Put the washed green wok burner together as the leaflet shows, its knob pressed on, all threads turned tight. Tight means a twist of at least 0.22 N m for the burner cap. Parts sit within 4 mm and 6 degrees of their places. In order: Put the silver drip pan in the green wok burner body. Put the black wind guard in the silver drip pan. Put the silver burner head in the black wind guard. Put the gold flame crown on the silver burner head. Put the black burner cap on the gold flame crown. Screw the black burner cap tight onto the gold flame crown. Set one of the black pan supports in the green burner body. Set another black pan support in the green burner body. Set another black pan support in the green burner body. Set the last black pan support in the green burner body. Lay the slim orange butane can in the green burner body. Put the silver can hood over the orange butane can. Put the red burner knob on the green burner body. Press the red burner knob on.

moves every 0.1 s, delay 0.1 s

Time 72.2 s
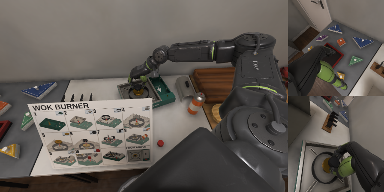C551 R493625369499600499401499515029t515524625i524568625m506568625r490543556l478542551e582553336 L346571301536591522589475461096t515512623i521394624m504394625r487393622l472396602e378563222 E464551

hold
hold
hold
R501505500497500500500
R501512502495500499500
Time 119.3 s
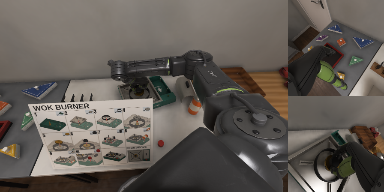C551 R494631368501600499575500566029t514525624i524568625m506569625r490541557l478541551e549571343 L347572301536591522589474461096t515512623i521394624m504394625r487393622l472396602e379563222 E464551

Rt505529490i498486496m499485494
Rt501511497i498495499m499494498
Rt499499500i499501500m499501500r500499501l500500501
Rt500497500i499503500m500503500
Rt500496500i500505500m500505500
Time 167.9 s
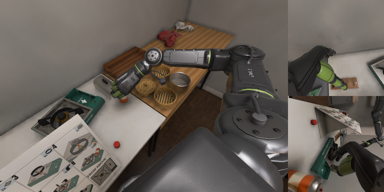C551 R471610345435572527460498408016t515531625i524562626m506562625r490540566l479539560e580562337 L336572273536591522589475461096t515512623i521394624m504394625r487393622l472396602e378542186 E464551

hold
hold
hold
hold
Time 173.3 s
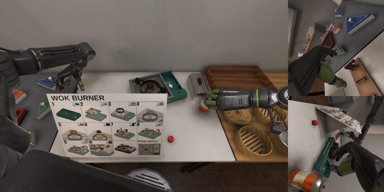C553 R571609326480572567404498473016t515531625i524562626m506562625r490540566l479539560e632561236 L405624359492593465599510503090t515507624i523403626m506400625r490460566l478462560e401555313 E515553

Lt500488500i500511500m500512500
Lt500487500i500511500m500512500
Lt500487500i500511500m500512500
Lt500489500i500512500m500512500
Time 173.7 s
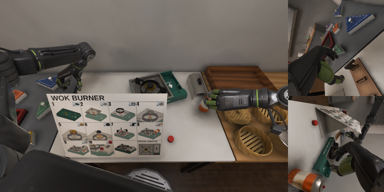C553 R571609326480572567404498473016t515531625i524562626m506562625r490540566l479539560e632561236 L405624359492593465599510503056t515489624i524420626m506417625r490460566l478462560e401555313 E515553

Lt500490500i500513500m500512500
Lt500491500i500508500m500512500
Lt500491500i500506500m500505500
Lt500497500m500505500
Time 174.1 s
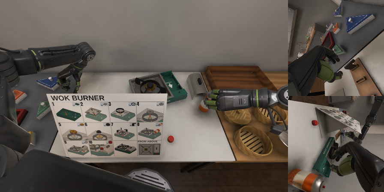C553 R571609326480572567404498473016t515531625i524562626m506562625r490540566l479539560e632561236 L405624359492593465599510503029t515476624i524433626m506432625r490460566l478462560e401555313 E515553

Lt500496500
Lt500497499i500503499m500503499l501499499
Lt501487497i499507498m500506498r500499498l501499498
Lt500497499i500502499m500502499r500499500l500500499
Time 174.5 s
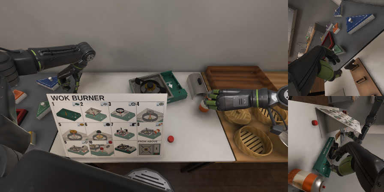C553 R571609326480572567404498473016t515531625i524562626m506562625r490540566l479539560e632561236 L405624359492593465599510503020t515471624i524437625m506436625r490460566l479461560e401555313 E515553

L500500499t501492498i499503499m500504499r500499498l500500498
L499507500t499505502i500496501m501497501r500500501l500500501
L498514501501500500500
L498518501m500497501
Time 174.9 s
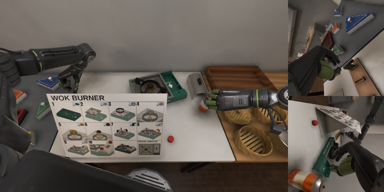C553 R571609327480572567404498473016t515531625i524562626m506562625r490540566l479539560e632561236 L405626359492593465599510503014t515467623i523438625m506438624r490459565l479461559e401556313 E515553

L498519500
L499517499t500501500
L500513499
L500506499
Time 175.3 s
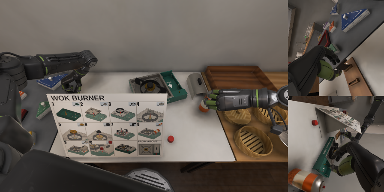C553 R571609326480572567404498473016t515531625i524562626m506562625r490540566l479539560e632561236 L405634360492594466599510503019t515470625i523436625m506436625r490460566l479461560e403560314 E515553

hold
hold
Lt500495500i500504500m500504500
hold
Lt500495500i500505500m500504500
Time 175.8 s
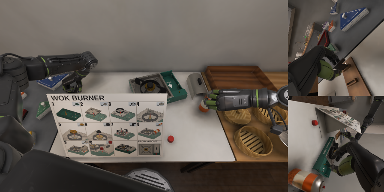C553 R571609326480572567404498473016t515531625i524562626m506562625r490540566l479539560e632561236 L405636360492594466599510503016t515468625i523438625m506438625r490460566l479461560e404561314 E515553

Lt500495500i500505500m500504500
Lt500495500i500505500m500504500
Lt500495500i500505500m500505500
Lt500495500i500505500m500505500
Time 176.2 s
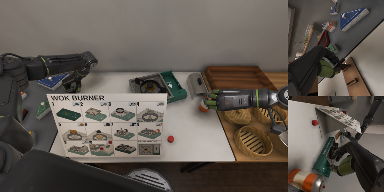C553 R571609326480572567404498473016t515531625i524562626m506562625r490540566l479539560e632561236 L405636360492594466599510503004t515462625i523444625m506443625r490460566l479461560e404561314 E515553

Lt500499500i500505500m500505500
Lt501489496i499505498m500504498
Lt504470486i497513494m499512493r500500498l500500498
Lt507455472i495520488m498518487r500500497l501500497
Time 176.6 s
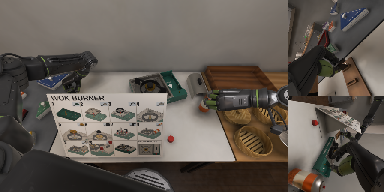C553 R571609326480572567404498473016t515531625i524562626m506562625r490540566l479539560e632561236 L405636360492594466599510503000t515461625i524447626m506446625r490460566l479461559e404561314 E515553

Lt508454469i494523487m498521486
Lt508454469i494524487m498522486r500500497l501499497
Lr500500497
Ll500500498
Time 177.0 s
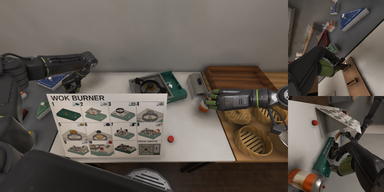C553 R571609326480572567404498473016t515531625i524562626m506562625r490540566l479539560e632561236 L405636360492594466599510503000t515458624i524447625m507446625r490460562l479460556e404561314 E515553

Lr500500497l500500498
hold
L500497499r500499497l500499498
L500488499
L501479500501501500500
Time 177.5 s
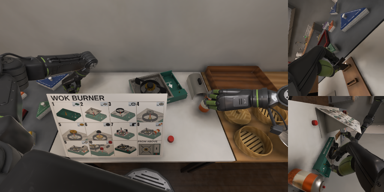C553 R571609326480572567404498473016t515531625i524562626m506562625r490540566l479539560e632561236 L405635360492594466599510503000t515458624i524447625m506446625r490459558l479459553e404561314 E515553

L506480505500507500500t508456470r500499498l500499498
L512487511500514500500e506491506
L515492513500518500500
L516493514500519500500i494525486m498523485r499498499
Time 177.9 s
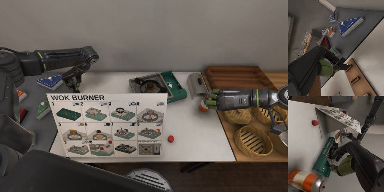C553 R571609326480572567404498473016t515531625i524562626m506562625r490540566l479539560e633561236 L408628363487594468599510489000t515458624i524446625m506446625r490458556l478458551e403556314 E515553

L516493513500519500500
L516493512500519500500
L517494512500519500500
L518494512500519500500
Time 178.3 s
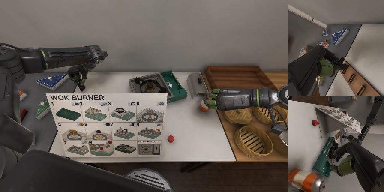C553 R571608326480572567404498473016t515531625i524562626m506562625r490540566l479539560e632561236 L413625369479594472593510465000t515458624i523446625m506446625r490457555l478458551e405554316 E515553

L519494511501518499500
L519493511501518499500
L520494511500519500500e503493502
L520494510500519500500e506493504
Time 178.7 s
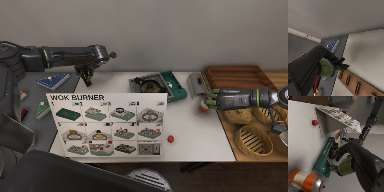C553 R571608326480572567404498473016t515531625i524562626m506562625r490540566l479539560e632561236 L422623376471594480577510437000t515458624i523446625m506446625r490457555l478458551e406553316 E515553

L521494509500518500500
L521495509500518499500
L521496509500519499500
L521494508501519499500
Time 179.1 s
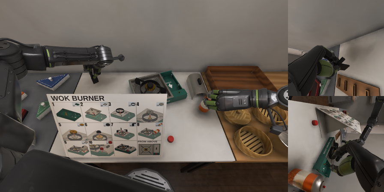C553 R571609326480572567404498474016t515531625i524562626m506562625r490540566l479539560e632561236 L431622381467594488557510418000t515458624i523446625m506446625r490457555l478458551e407551317 E515553

L522495508501518500500
L522495508500518500500
L522495507500519499500
L522495506500519499500e501496500
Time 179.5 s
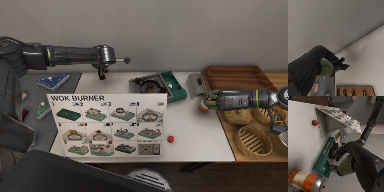C553 R571609326480572567404498473016t515531625i524562626m506562625r490540566l479539560e632561236 L441620385465594498531510406000t515458624i523446625m506446625r490457555l478458551e408551318 E515553

L522496506500518500500e504494502
L523496506500518500500
L523497505500519499500
L523496505500519499500
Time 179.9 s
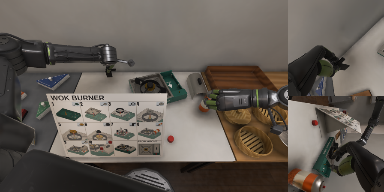C553 R571609326480572567404498473016t515531625i524562626m506562625r490540566l479539560e632561236 L451618389466594508504510401000t515458624i523446625m506446625r490457555l478458551e409548318 E515553

L522497504500519499500
L523497504501519499500
L522497503501518499500
L523497503500518500500
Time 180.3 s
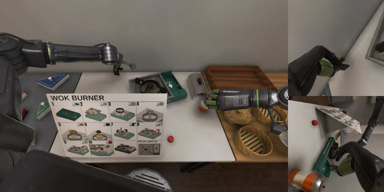C553 R571609326480572567404498473016t515531625i524562626m506562625r490540566l479539560e632561236 L461618392470594518475510404000t515458624i523446625m506446625r490457555l478458551e409548319 E515553

L522497503500519500500e506495503
L522497502500519499500
L522498501500518499500
L522498501500518499500
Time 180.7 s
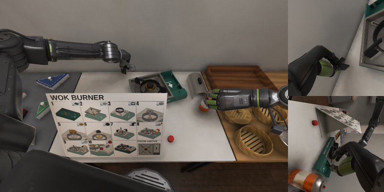C553 R571608326480572567404498473016t515531625i524562626m506562625r490540566l479539560e632561235 L471616394476594525450510414000t515458624i523446625m506446625r490457555l478458551e411547320 E515553

L521499501500519499500
L521499500500519500500
L521498499500518500500
L521499499500518499500
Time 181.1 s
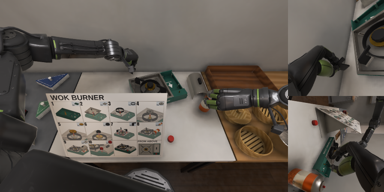C553 R571608326480572567404498473016t515531625i524562626m506562625r490540566l479539560e632561235 L481616394484594531427510432000t515458624i523446625m506446625r490457555l478458551e414546321 E515553

L520500499500519499500
L520499498500519500500
L519499498501518500500t507457471i494526485
L519500497501518499500
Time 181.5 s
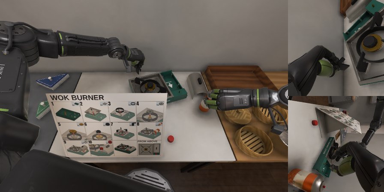C553 R571608326480572567404498473016t515531625i524562626m506562625r490540566l479539560e632561235 L491616395493594534411510455000t515458624i523446625m506446625r490457555l478458551e419544323 E515553

L519500496500519499500
L518500496500519500500
L518501496500519500500
L518501495500519500500
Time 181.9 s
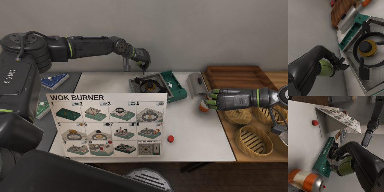C553 R571608326480572567404498473016t515531625i524562626m506562625r490540566l479539560e632561235 L500617394503594534402510481000t515458624i523447625m506446625r490457555l478458551e422551325 E515553

L517501494500519500500
L516502494501519500500
L516502493501519499500e523513505
L515502493500519500500
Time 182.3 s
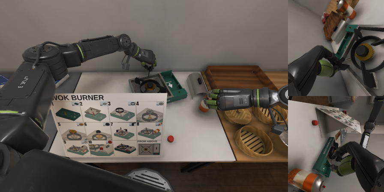C553 R571608326480572567404498473016t515531625i524562626m506562625r490540566l479539560e632561235 L508619392513594532401510509000t515458624i523447625m506446625r490457555l478458551e428560326 E515553

L514502493500519500500
L513503492500518500500
L510502492501515500500
L507501494501511500500
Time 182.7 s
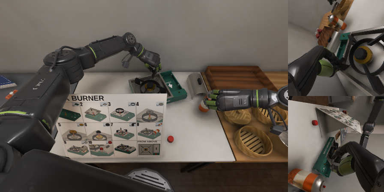C553 R571609326480572567404498474016t515531625i524562626m506562625r490540566l479539560e632561235 L514621388521594527407511536000t515458624i523447625m506446625r490457555l478458551e439565327 E515553

L503500496500506500500
hold
hold
L498499499
hold
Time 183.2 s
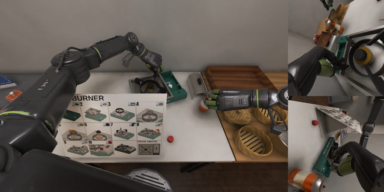C553 R571609326480571567404498473016t515531625i524562626m506562625r490540566l479539560e632561235 L516621387523594526410510543000t515458624i523447625m506446625r490457555l478458551e443566328 E515553

L498499499
L497499499
L497499499
hold
hold
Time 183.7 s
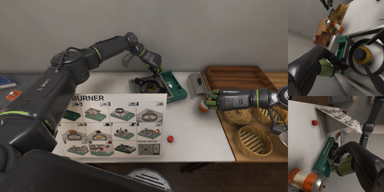C553 R571609326480572567404498473016t515531625i524562626m506562625r490540566l479539560e632561235 L515621387523594526410510543000t515458624i523447625m506446625r490457555l478458551e443566327 E515553

L498491499
L499482499
L499473499500501499500
L500469499501501498500
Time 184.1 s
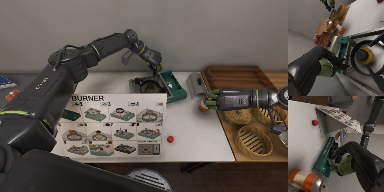C553 R571609326480572567404498473016t515531625i524562626m506562625r490540566l479539560e632561235 L515617387523594525410510543000t515458624i523447625m506446625r490457555l478458551e442564328 E515553

L500475501501501497500e500488502
L500485501500502497500
L500494500500501498500
hold
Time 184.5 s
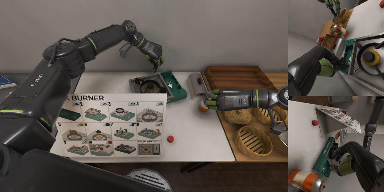C553 R571609326480572567404498473016t515531625i524562626m506562625r490540566l479539560e632561235 L516608388527593526412514545000t515458624i523447625m506446625r490457555l478458551e441560328 E515553

L499499499
hold
hold
L499502498500501499500
L500511497e506502501
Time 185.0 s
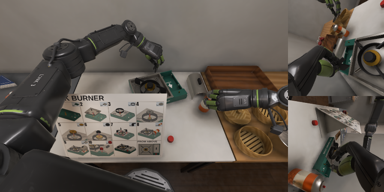C553 R571609326480571567404498473016t515531625i524562626m506562625r490540566l479539560e632561235 L516608388528593526412514545000t515458624i523447625m506446625r490457555l478458551e441560328 E515553

L501521497e508502501
L500525499e510502500
L498523500e511503500
L496515500500499500500e507502500
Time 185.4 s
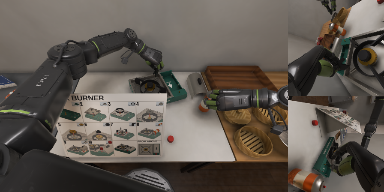C553 R571609326480572567404498473016t515531625i524562626m506562625r490540566l479539560e632561235 L517617388528592526412514546000t515458624i523447625m506446625r490457555l478458551e443561328 E515553

L497507499
hold
hold
hold
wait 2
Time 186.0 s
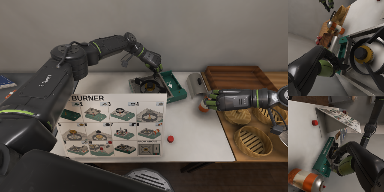C553 R571609326480572567404498473016t515531625i524562626m506562625r490540566l479539560e632561235 L516621388528592526412514545000t515458624i523447625m506446625r490457555l478458551e444561328 E515553

L500498498t508457472i494526485
hold
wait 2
L499503499500500501500
L499508499
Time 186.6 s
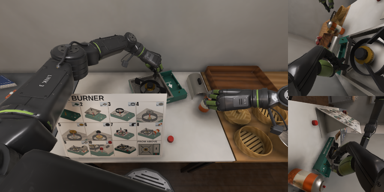C553 R571609326480572567404498473016t515531625i524562626m506562625r490540566l479539560e632561235 L516620388528592526412514545000t515458624i523447625m506446625r490457555l478458551e444561328 E515553

L499510499
L498508500500501500500
L499506499e509511498
L499505498500499500500e504510499
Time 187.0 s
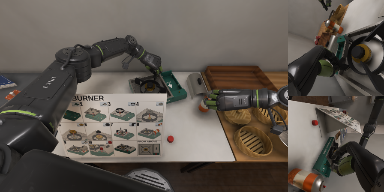C553 R571609326480572567404498473016t515531625i524562626m506562625r490540566l479539560e632561235 L516625389527593525412514545000t515458624i523447625m506446625r490457555l478458551e447564328 E515553

L498506498500496500500e496508498
L499505498500493500500
L499502497500495500500
L499499498500498500500
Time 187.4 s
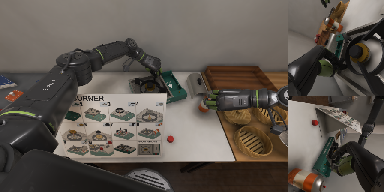C553 R570609326480572567404498473016t515531625i524562626m506562625r490540566l479539560e632561235 L516628389526593527410514541000t515458624i523447625m506446625r490457555l478458551e445567327 E515553

hold
hold
L499499498
hold
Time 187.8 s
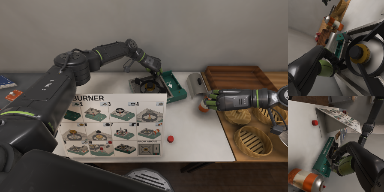C553 R571609326480572567404498473016t515531625i524562626m506562625r490540566l479539560e632561235 L516628389525593527409513539000t514458624i523447625m506446625r490457555l478458551e444567327 E515553

Lt506466481i496520489m499518489
Lt502488496i499507497m500507497
Lt500501500i500499500m500499500
Lt500503500i500497500m500497500
